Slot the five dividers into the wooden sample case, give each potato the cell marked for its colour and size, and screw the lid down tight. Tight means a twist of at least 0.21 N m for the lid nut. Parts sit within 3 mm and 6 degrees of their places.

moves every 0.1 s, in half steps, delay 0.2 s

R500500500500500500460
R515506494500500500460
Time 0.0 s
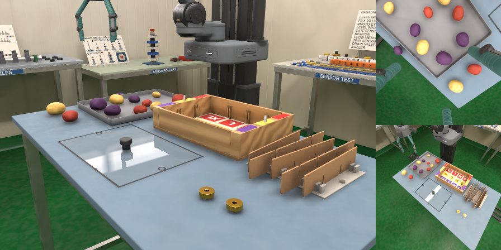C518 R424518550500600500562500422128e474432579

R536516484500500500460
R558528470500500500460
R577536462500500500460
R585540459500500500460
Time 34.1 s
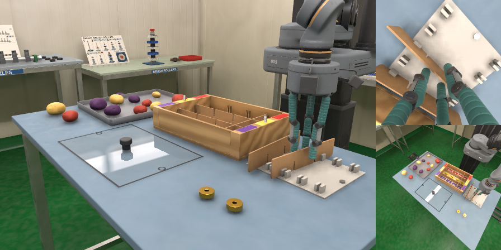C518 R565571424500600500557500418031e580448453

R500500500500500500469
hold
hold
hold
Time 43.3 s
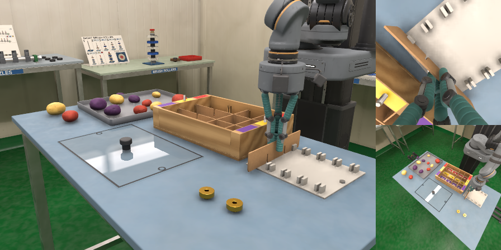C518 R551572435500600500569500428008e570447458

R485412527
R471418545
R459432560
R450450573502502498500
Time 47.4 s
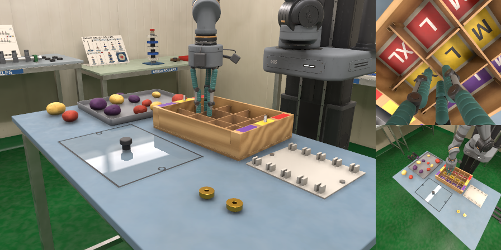C518 R512565494500600500568500427022e539438496

R443458566500522498500
R431476579500526498500
R429488581500528500500
R429496583500528500500
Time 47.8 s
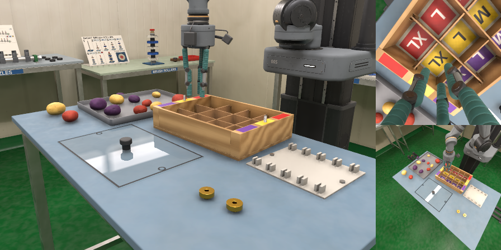C518 R504552503500600500560500420036e543433503

R429502583500528500500
R427508583500528500500
R427510581500528502500
R429512581502528502500
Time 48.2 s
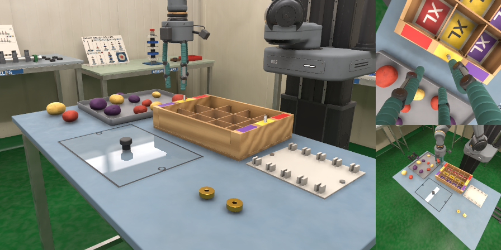C518 R489551521501600500542499409052e531436513

R431516581502526502500
R429520579500526502500
R429522579500526502500
R433524577500526502500
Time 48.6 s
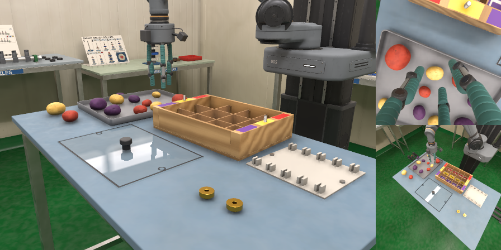C518 R474554538501600500522500402052e518443525

R438526570500524502500
R454524551502518504500
R470520533502510504500
R485510512
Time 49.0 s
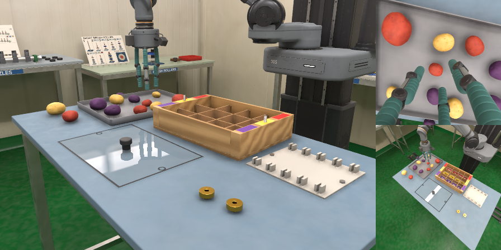C518 R460559555502600499503499400052e506453538

R496504504500502502500
hold
hold
hold
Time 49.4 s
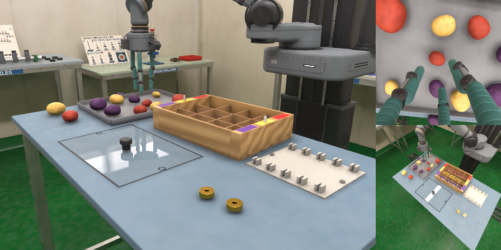C518 R456562559500600499498500400052e503457541

hold
R512516497500510500497e509508491
R527534495500520500497
R533544494502522500500
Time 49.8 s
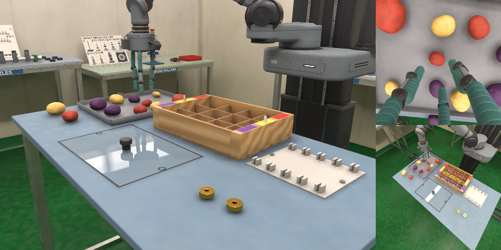C518 R456562559500600499498499400052e503456541

R529542495502520500500
R518538498500514500500
R508532499
R500518500
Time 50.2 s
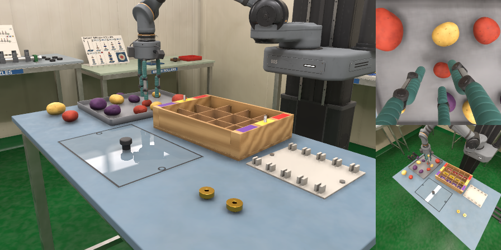C518 R462570558500600500483500401049e505459540

hold
R500500500
R500500500500500500460
R500500500500500500460
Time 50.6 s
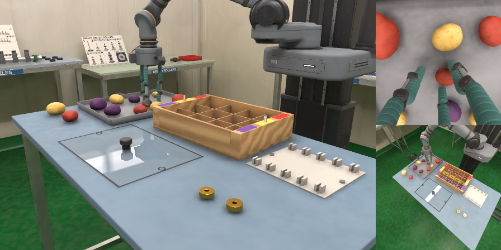C518 R463574558500600500480500402049e504461540

R500500500500500500460
hold
hold
R500502500500500500460
R500502500500500500460
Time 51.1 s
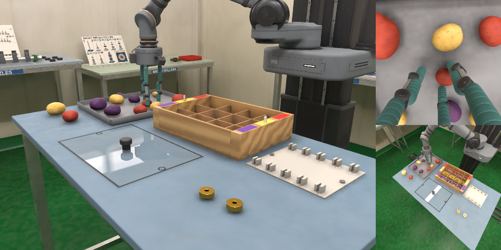C518 R463574558500600500480500402043e504461540

hold
hold
hold
hold
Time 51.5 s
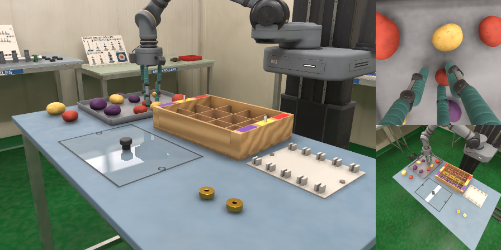C518 R463574558500600500480500402036e504461540

hold
R504474496500496498500
R513448489500492498500
R533434471500484498500
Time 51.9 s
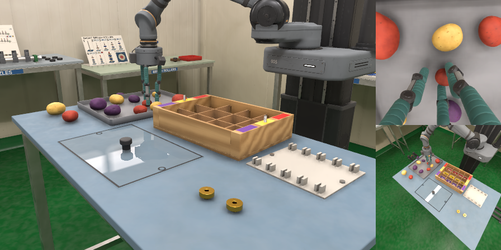C518 R463574558500600500481500402036e504461540

R553436455500476496500
R567448443502468496500
R573460438501464494500
R575472436501464492500
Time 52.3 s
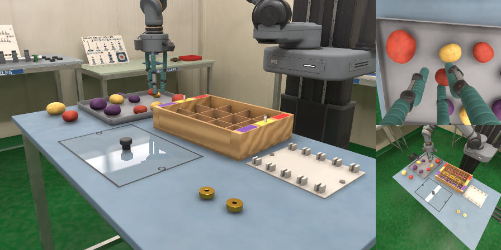C518 R471561551500600500495500400036e512451534

R575478436501464492500
R578484434499462494500
R578488434499462494500
R575490436499462492500
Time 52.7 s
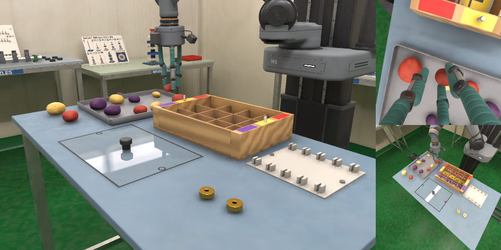C518 R487555537503600502522501402036e524441523

R576494434499462492500
R576496434499464494500
R578498434499464494500
R577498436497464494500
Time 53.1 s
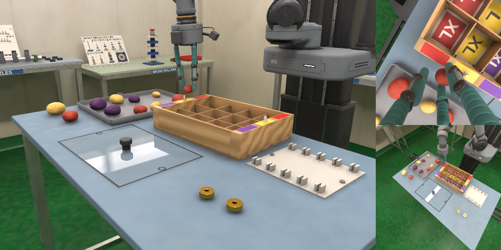C518 R503553522507600502548499412036e535435514

R575500436497462492500
R575502436497462492500
R575504436497464494500e553498459
R575504436497464494500e557502458
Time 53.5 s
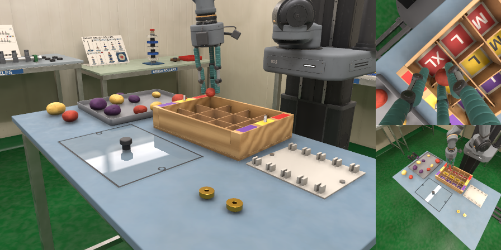C518 R519552508510599503571495429036e546431505

R577504436497464494500e557504460
R575508436497464494500e556506462
R573510436497464494500e550508463
R571510437495464493500e546504469
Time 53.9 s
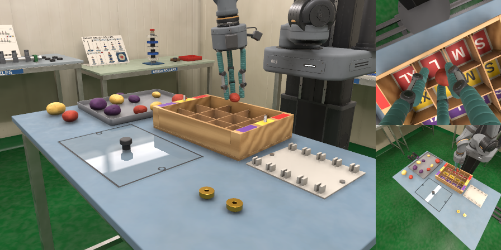C518 R536554494513599504587490451036e558431496

R567512441494468495500e539508470
R551514455496476496500
R533514471496484496500
R516510486496492498500
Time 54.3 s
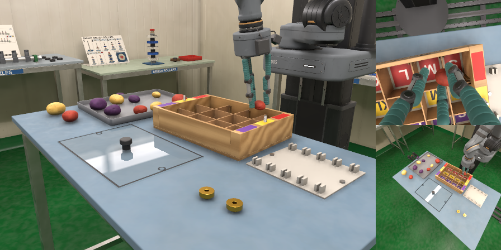C518 R550556481516599505596486474036e568433489

R504502496
hold
R500500502500500500500
R500504500
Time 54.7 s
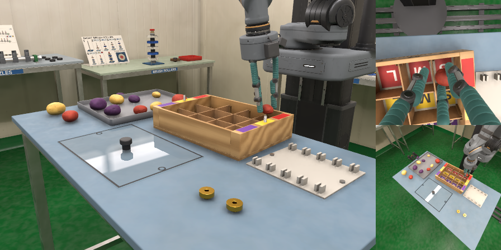C518 R554558478517599505597485480036e569434486

R498514498
R500526498
R500534500
R500536502
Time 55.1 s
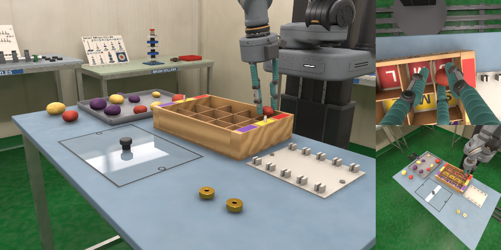C518 R554560478517598505597485480036e568434486

R500532500
R500526500500500500515
R500516500500500500507
R500506500
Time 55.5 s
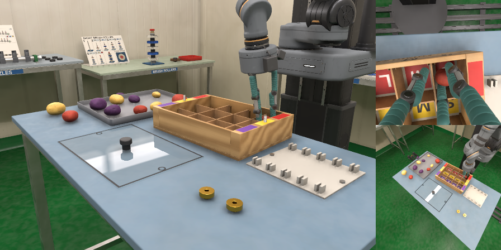C518 R554567478517598505597484480036e562439483

hold
hold
hold
hold
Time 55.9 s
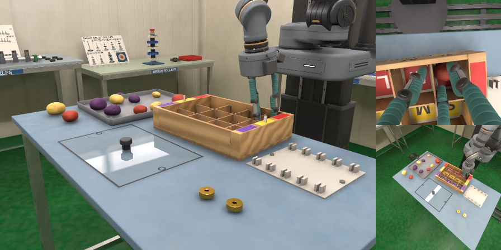C518 R554569478517598505597484480043e560440482

hold
hold
R500474500
R498448500
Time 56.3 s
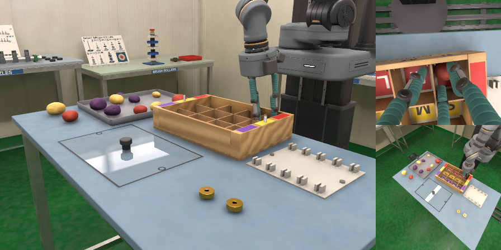C518 R554569478517598505597484480043e560440482

R491440505500500502500
R476448514500502502512
R449460527
R421470540500504502500
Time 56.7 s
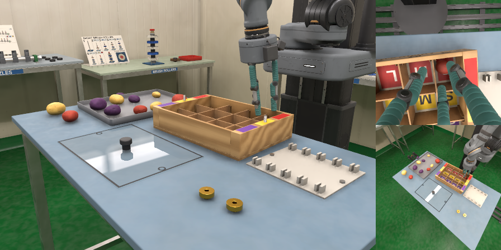C518 R552558479516599505597486480043e567435485

R406480548500504504500
R404486550500504504500
R404490550502506504500
R402492550501506506500
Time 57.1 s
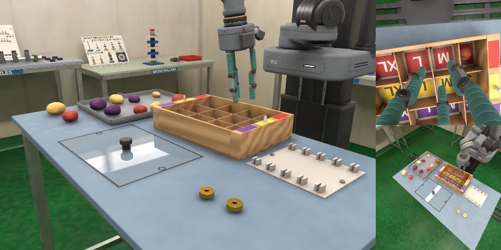C518 R536552488514599503597487477049e563432491

R402496550499504506500
R402496550499504506500e443520526
R404498550499506506500e447522526
R404500548499506508500
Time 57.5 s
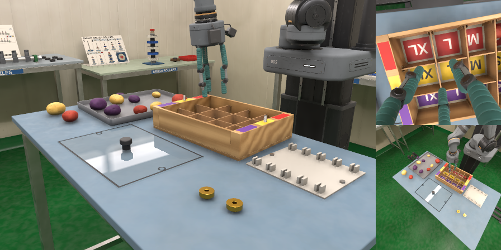C518 R515551499511599503596490474055e550434497

R404502550499504508500
R402504550499504506500
R402506550499506506500
R404508548499506508500
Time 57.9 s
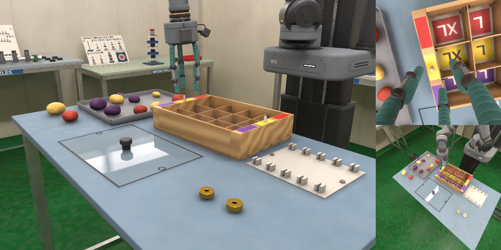C518 R494551510507600502595494470055e537439504

R404510548499504508500
R404514548497504508500
R406520548497504508500
R415524545499504506500
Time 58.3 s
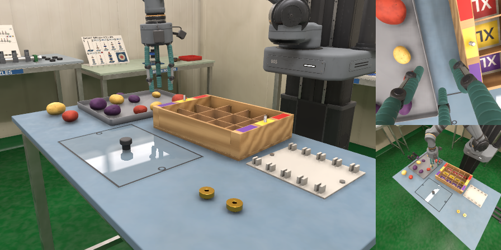C518 R474553520504600501594497467055e522446511

R438528531499504506500
R462528518
R483516506
R494504499
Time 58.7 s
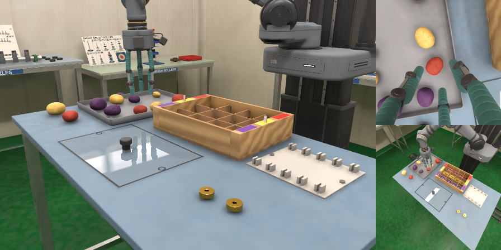C518 R458558529502600500593499464055e509455519

hold
hold
R500520500500500502503
R502540500
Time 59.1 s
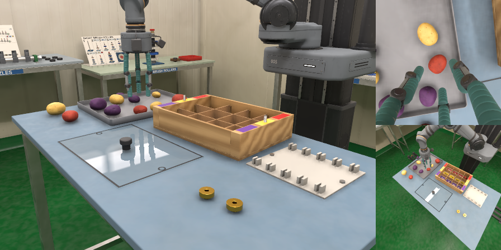C518 R457560529500600500593500464055e507457520

R502548500
R500546500
R500540500500500500500
R500530500
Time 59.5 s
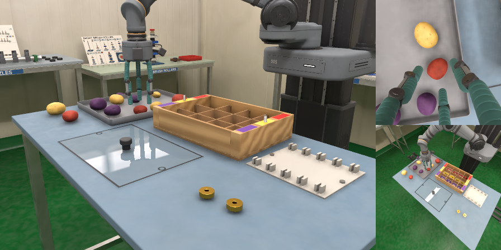C518 R457568530500600500593500464058e506460520

R500516500
hold
R500500500
R500500500500500500460
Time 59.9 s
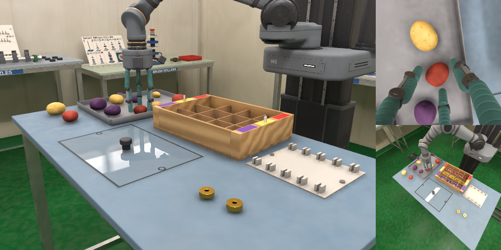C518 R457573529500600500593500464058e504464521

R500500500500500500460
R500502500500500500460
R500502500500500500460
R500500500500500500460
R500500500500500500490
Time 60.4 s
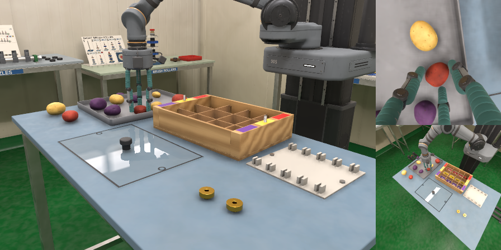C518 R457573529500600500593500464046e504464521

R500500500500500500490
R500500500500500500490
hold
hold
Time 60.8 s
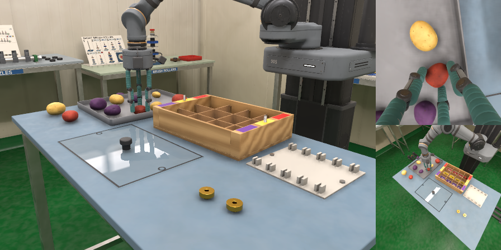C518 R457573529500600500593500464043e504464521

hold
hold
R504472498e517488494
R511442495
R532420483
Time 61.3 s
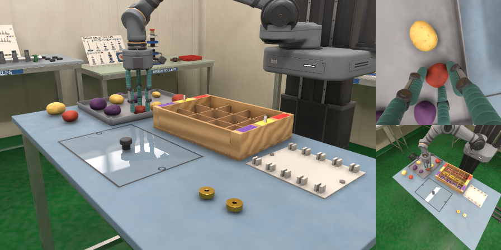C518 R457573529500600500593500464043e504464521

R555418474
R574430464
R587446457
R596462452
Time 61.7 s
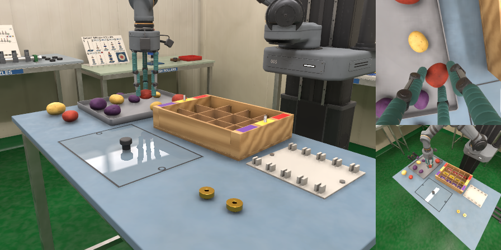C518 R465557525498600500593501464043e514453517

R600472451
R602482451
R604490451
R604496449
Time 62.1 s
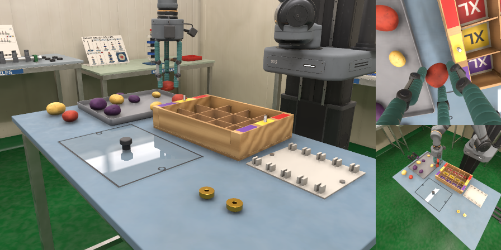C518 R485549515498600500593501464043e532441509

R604500449
R604506451
R602510451
R602514451
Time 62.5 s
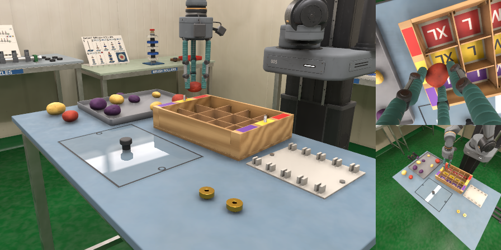C518 R507548504499600500593501464043e549434502

R602518451
R600522451e565498477
R596528452e559504478
R583534461
